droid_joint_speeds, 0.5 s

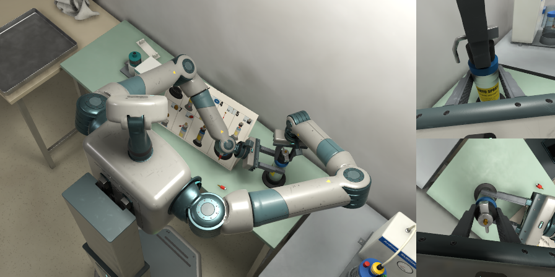R joints 95 39 -114 105 -92 68 28, 586 -217 199, 0 0 -100, -61 79 0, 46. L joints 73 6 -125 94 -29 -42 -63, 590 -222 137, 53 -77 -35, -82 -57 0, 57. Torso joints 904. Base. Camera -309 -488 1761, 41 30 -86, 67 -74 7

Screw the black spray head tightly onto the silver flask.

[-0.01, 0.00, 0.02, -0.01, -0.01, 0.02, 2.15, 0.74, 0.00, 0.00, 0.00, 0.00, 0.00, 0.00, 0.00, 0.65, 0.001, 0.000, 0.000, 0.000]
